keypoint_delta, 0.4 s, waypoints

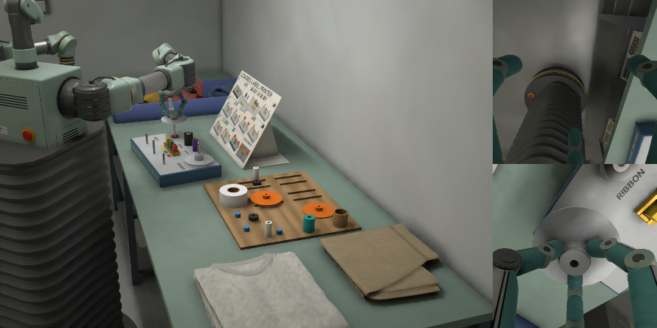R -283 722 2168, 9 100 4, -83 10 -54, 28, tips 0 -22 146, 19 11 146, -19 11 146. L -717 703 2293, 0 100 0, 63 0 78, 120, tips 0 68 147, 59 -34 146, -59 -34 147. Base. Camera 866, 0 40 92, 100 0 0

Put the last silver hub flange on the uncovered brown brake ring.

R500540500488501492512499508t500514494i483488491m516491491 L500500500503500503497500496t500500500i500500500m500500500 B500500500
